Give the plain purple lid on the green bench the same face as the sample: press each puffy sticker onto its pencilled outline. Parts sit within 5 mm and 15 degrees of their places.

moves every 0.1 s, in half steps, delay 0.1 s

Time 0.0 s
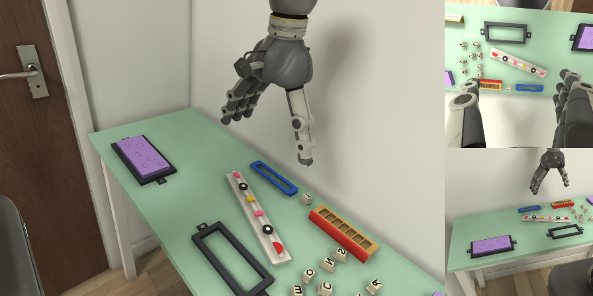C534 R525564369500600500438500578152t500408676i530590678m500590678r470590678e452463309

hold
Ri500503499r500503499
Ri500513494r500513494
Ri500520490r500520490
Ri500528482r500528482
Ri500522485r500522485
Ri500515489r500515489
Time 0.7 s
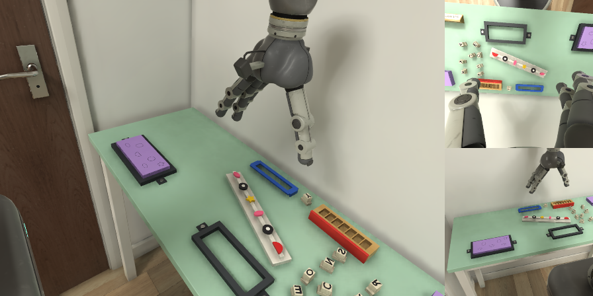C534 R525564369500600500438500578152t500407676i530614666m500590678r470614666e452463309

Ri500507494r500507494
hold
Rt500501500m500499500
R500502498t500509500m500491500
R501504496t500512500m500488500
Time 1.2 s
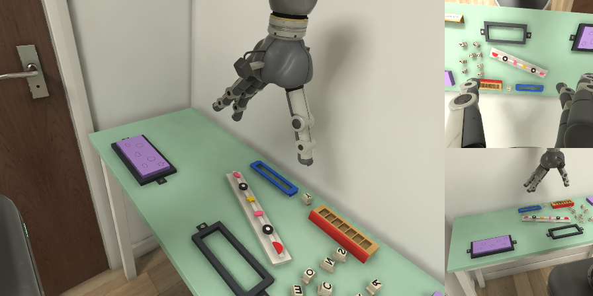C534 R525564369500600500438500578152t500408676i530621661m500589678r470621661e452463309

R503508492500502500500t500511500m500489500
R504514487500504500500t500509499m500490499
R508522483500506500500t500508499m500489499
R509530479500508500500t500507499m500489499
R509536477500508500500t500506500m500488500
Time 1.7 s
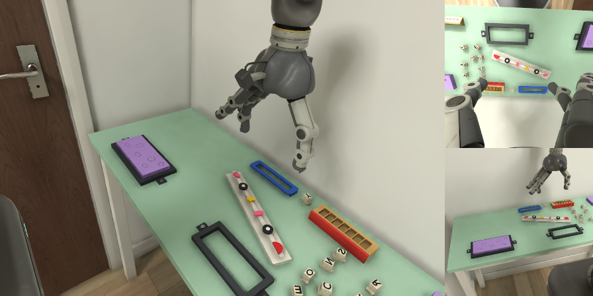C534 R526569365500600500441500581122t500424676i530620661m500570678r470620661e453463309

R511542474500510500500t500507500m500487500
R510550470500512500500t500508500m500487500
R512558468500514500500t500509500m500487500
R513562466500514500500t500509500m500488497
R513564466500514500500t500509500m500488492
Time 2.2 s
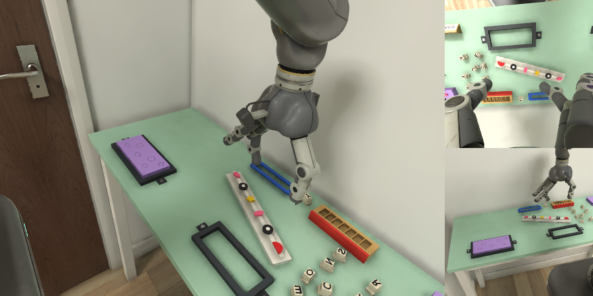C534 R529583357499600500450500587094t500434676i530620661m500551678r470620661e457465309

R513560466500514498500t500509500m500487486
R511556466500514498500t500510500m500487486
R510548472502512500500t500510500m500489490
R509542475502510500500t500510498m500490495
R509532477500508498500t500512492m500492498
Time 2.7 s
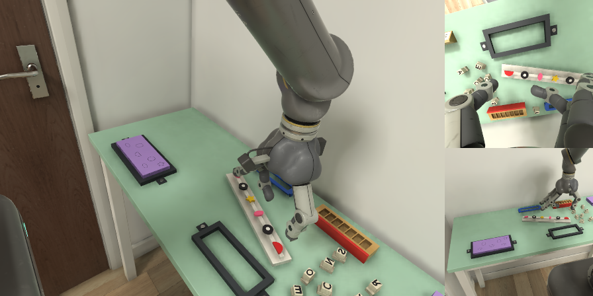C534 R532598348499600500462500593061t500447676i530620661m500531661r470620661e464468310

R505526481500506498500t500512487
R504522485500506500500t500512484
R506516487t500512488m500499500
R505512489500504500500t500509493
R503508492t500507498
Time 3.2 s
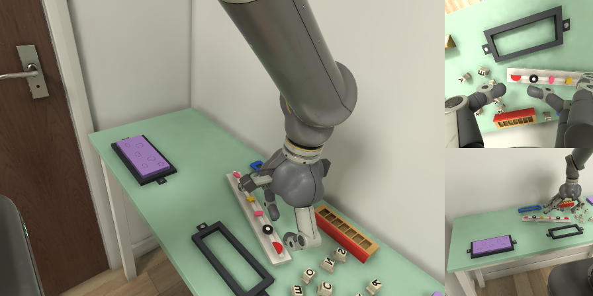C534 R534605344500600500467500594036t500466658i530620661m500525660r470620661e467470310

R501506494t500505500
R501504496t500496503m500497499
Rt500503501i500503497m500499500r500503497
hold
R500500500m500501501
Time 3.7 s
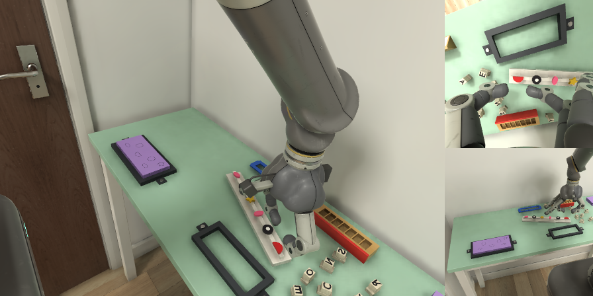C534 R534606343500600500468500595030t500470659i530620661m500524660r470620661e468471310

Ri500503497r500503497
hold
Ri500503497r500503497
R500500500500502500500i500503497r500503497
Ri500503497r500503497
hold
Ri500505496r500505496
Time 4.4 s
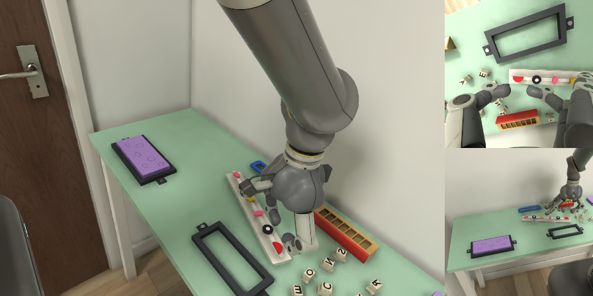C534 R534606343500600500469500595028t500473658i530616665m500524660r470616665e468471310

Ri500506495r500506495
R500508500
R500520500i500505496r500505496
R500532500i500505496r500505496
R500538498i500505496r500505496
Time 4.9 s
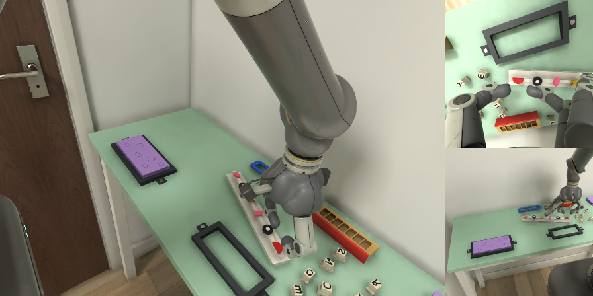C534 R534609343500600500469500595028t500473658i530620661m500524660r470620661e470472311

R500536498i500503497r500503497
R500526500
R500518500i500502498
R500512500
R500506500
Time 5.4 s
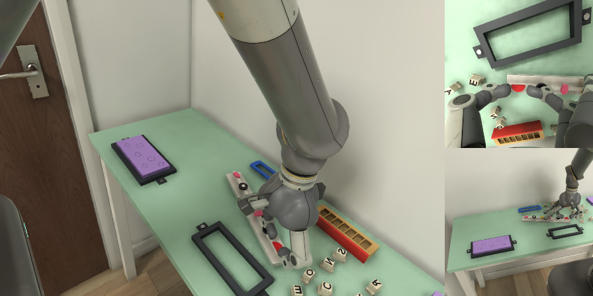C534 R534617342500600500469500595028t500473658i530624657m500524660r470624657e474475313

hold
Rt500501500m500499500
Rt500505500m500495500
hold
Rt500505500m500495500
Rt500499500m500495500
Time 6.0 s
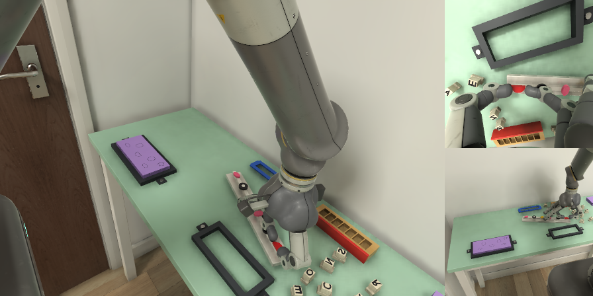C534 R534617342500600500469500595021t500476658i530625657m500520660r470624657e475475313

Rt500499499m500499499
Rt500501498i500497503m500497498r500497503
Ri500493506r500493506
Rm500497499
Rm500496499
Ri500495504r500495503
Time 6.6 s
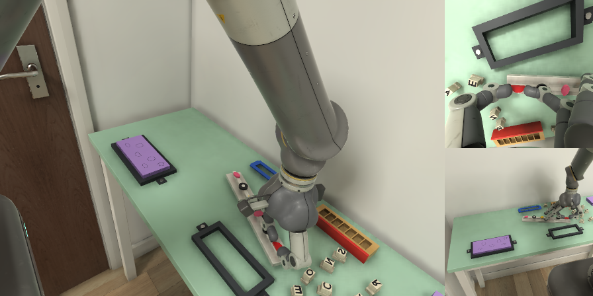C534 R534617342500600500469500595020t500476658i530619662m500519660r470619662e475475313

Ri500495504r500495504
R500496500r500495504
R500490500
R500480500
R498470502r500500499
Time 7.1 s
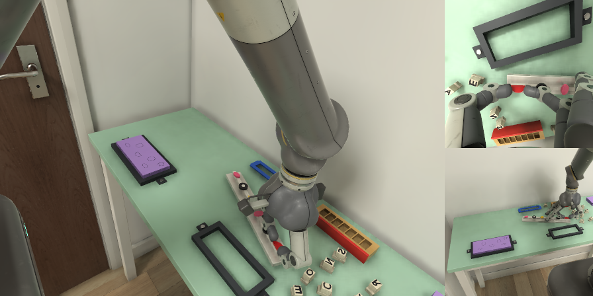C534 R534616342500600500469500595020t500476658i530614666m500519661r470613667e474475313

R487462510500512500500
R473454522500530500500r500500499
R453456539500548500500r500499501
R435468556500562500500
R424482563498570500500
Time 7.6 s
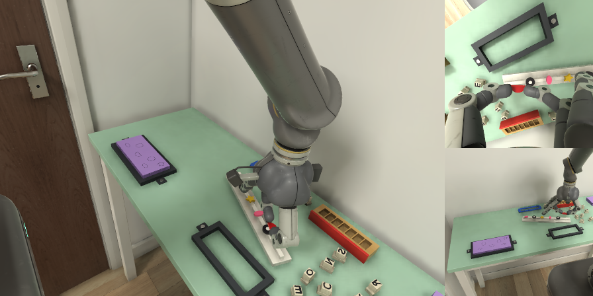C534 R528606348500600501490500600020t500476658i530613666m500519661r470612667e464469313

R419492568498572502500
R417498568500572502500
R419500568500572500500
R419500568500574500500
R417500570500574500500
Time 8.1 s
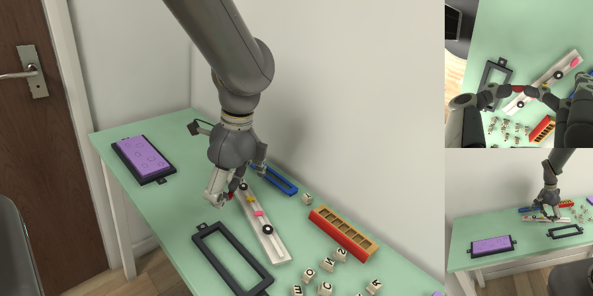C534 R506603366500600500556500583020t500476658i530613666m500519661r470611668e451466321

R417500568500574500500
R419500568502572500500
R419500568502572502500
R419500568502572502500
R419500568500572500500
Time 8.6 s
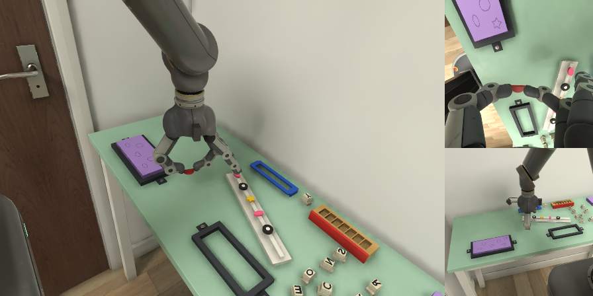C534 R483603385500600500597500526020t500476658i530613666m500519661r470611668e439466328

R417500570500572500500e449512538
R417500568502572502500
R419500568502574502500
R426502563500568500500
R433506556500558500500
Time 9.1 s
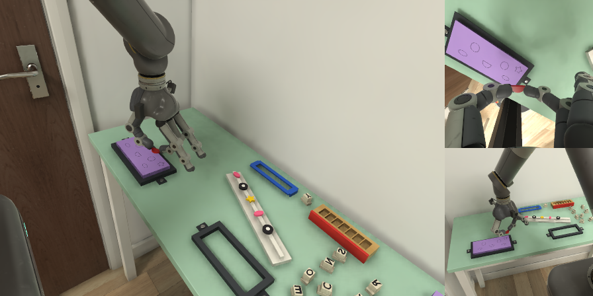C534 R460603405500600500590500457020t500476658i530613666m500519661r470611668e426470338

R446508544500548500500
R462508532502536500500
R475506522502524500500
R484506514500516502500
R491504507500510502500
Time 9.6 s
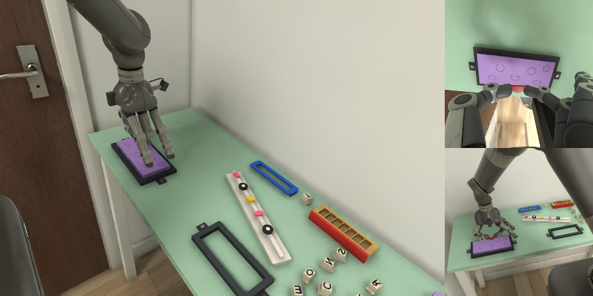C534 R447605416500600500565500424020t500476658i530613666m500519661r470611668e417474345

R496502503
R498500500
hold
hold
R500502500
R500512500500502498500
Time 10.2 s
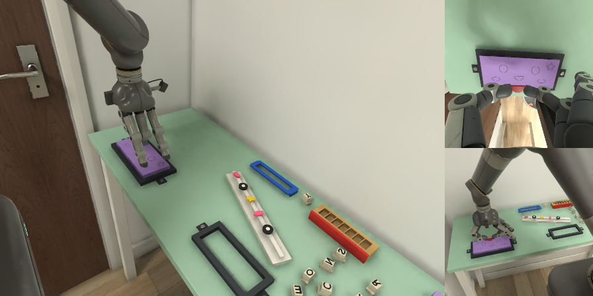C534 R445606417499600500561500421020t500476658i530613666m500519661r470611668e416475346

R502526500
R502536498500502500500
R502538498
R502532500
R502524500
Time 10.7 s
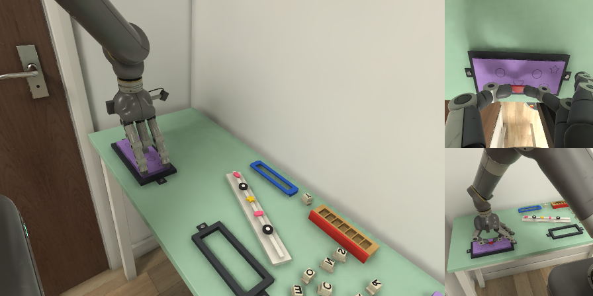C534 R446613417500600500560500420020t500476658i530613666m500519661r470611668e416478350

R502514500
R500508498t500502500m500497498
R500504498t500501500m500499499
R500502500t500499500m500501500
Rt500498499m500503500
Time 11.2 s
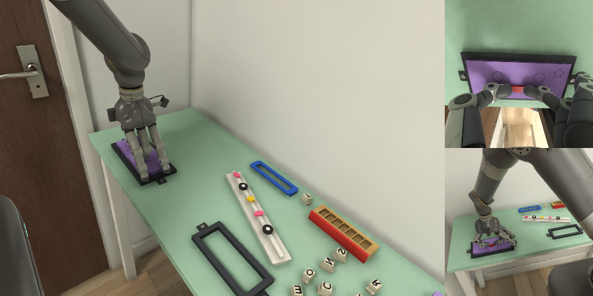C534 R446617417500600500560500420020t500475658i530613666m500519660r470611668e416480352

Rt500497499m500503500
Rt500499500i500505496m500504500r500506496
Ri500508494r500510493
Ri500509493r500511492
Ri500507494r500508493
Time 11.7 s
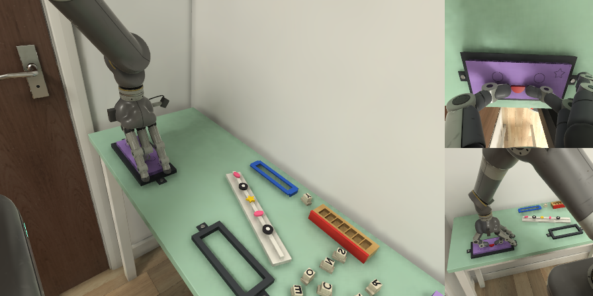C534 R446617417500600500560500420026t500474658i530617664m500523660r470616665e416480352

hold
Ri500502498r500504496
Ri500503497
hold
R500498500i500504496
R500492498495502497500
R503484495491502493500
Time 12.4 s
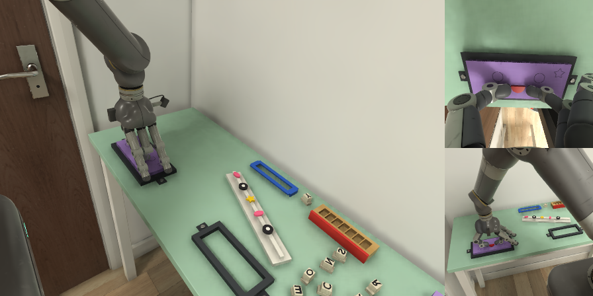C534 R446617417500600499560499420026t500474658i530622660m500524660r470620661e416480352

R510486482486500490500i500503497
R516494469484500488500
R513502476489500491500
R505508491
R500512500i500503497
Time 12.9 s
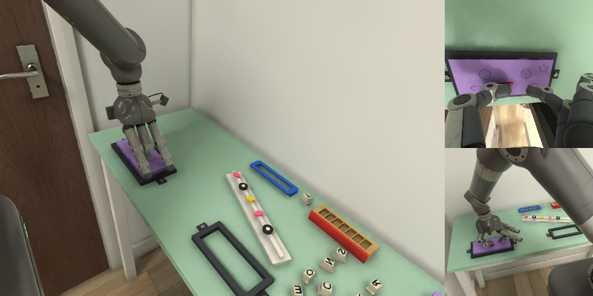C534 R449615412508599489559486420026t500474658i530621660m500524660r470620661e412481353

R498510502
R500498500
R502490498i500503497
R500494498
R500506500i500503497
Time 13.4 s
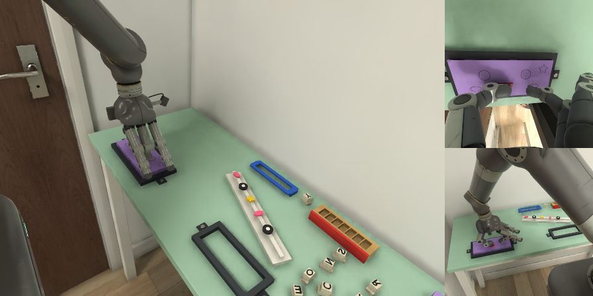C534 R449615412508599489559486420026t500474658i530619662m500524660r470620661e412481353

R500512502i500503497
R498510502i500506494
R498510500
R498512500i500507494
Rt500498503
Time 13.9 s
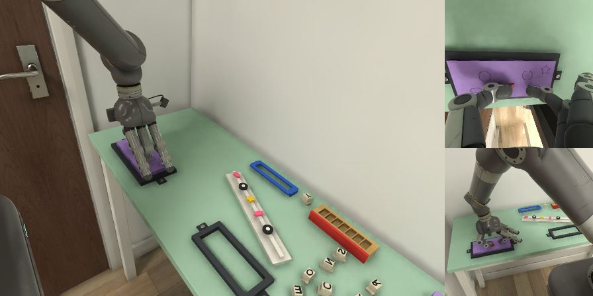C534 R448617413508599489559487420024t500476655i530619662m500524660r470620661e412482354

Rt500496504i500503497
Ri500503497
Rt500495505i500503497
R502508498t500494506i500503497
R501500496i500505496
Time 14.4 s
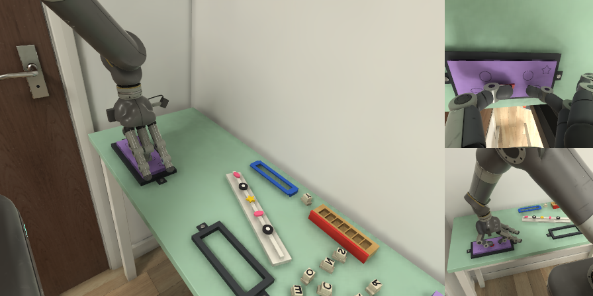C534 R448617413508599490559487420023t500477655i530621660m500524660r470620661e412482354

R503494495t500493506
R501490496
R500488498
R500486500502500502500t500499500
R500484500507500505500t500503498
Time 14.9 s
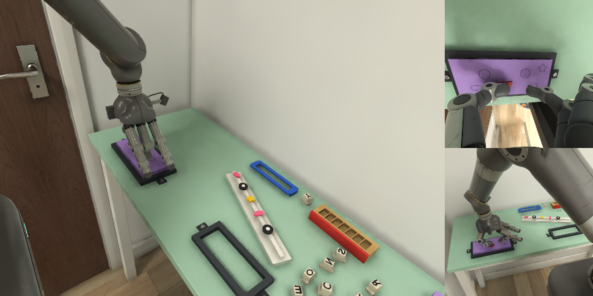C534 R449614412508599489559487420029t500471661i530623658m500524660r470620661e412480352

R502480498507500505500t500504497
R507474495507498505500
R520466485507486505500
R539464472507474507500t500501499
R563470457505458507500
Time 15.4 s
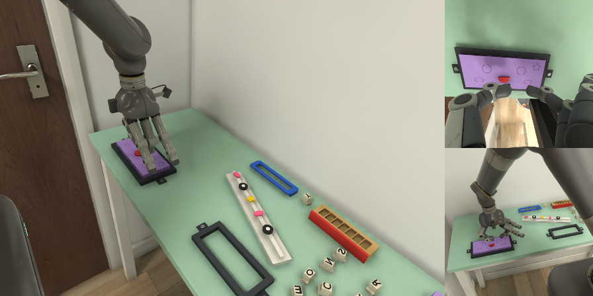C534 R452607410503600497565495425026t500474658i530624658m500524660r470620661e416475346

R583482442505444507500
R594490434503438504500
R599496429500436502500
R599500429498434500500
R599500431500432500500
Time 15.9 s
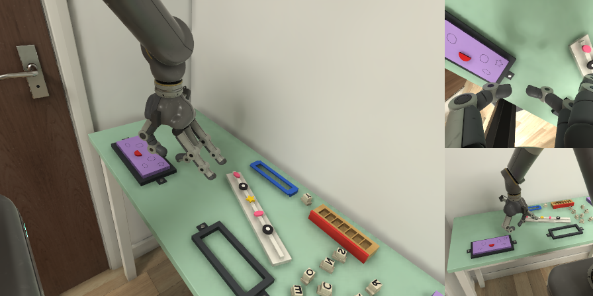C534 R476603393500600500596500471025t500475658i530624658m500524660r470620661e432468334

R599500431500432500500
R599500429500432498500
R599500429500432498500
R599500429498434500500
R599500431498434500500
